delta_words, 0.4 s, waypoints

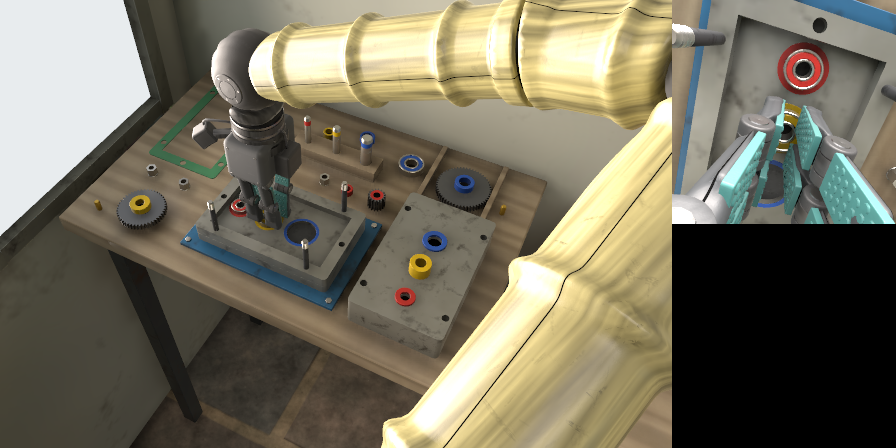R -90 657 565, 0 100 0, 45 0 89, 12. Camera 707, 0 77 63, 100 0 0

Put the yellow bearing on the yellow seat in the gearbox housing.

R up 10 tipaway 0 close 1
